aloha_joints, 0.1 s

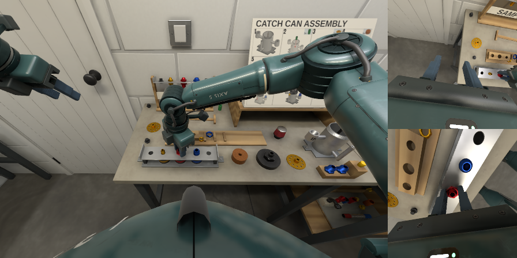R joints 101 4 -111 92 -80 69 138, 407 48 60, 1 0 -100, -81 -59 -1, 25. L joints 77 78 -50 120 -96 92 34, 442 347 262, 49 -4 -87, -10 -100 -1, 50. Torso joints 402. Base. Head 0 46. Camera 110 0 471, 70 0 -72, 0 -100 0
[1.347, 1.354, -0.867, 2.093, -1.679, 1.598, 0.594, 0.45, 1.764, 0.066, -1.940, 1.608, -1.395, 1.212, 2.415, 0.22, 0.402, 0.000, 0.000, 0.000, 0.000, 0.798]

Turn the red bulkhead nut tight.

[1.347, 1.355, -0.866, 2.093, -1.678, 1.598, 0.594, 0.45, 1.772, 0.058, -1.950, 1.599, -1.372, 1.206, 2.701, 0.00, 0.402, 0.000, 0.000, 0.000, -0.002, 0.797]
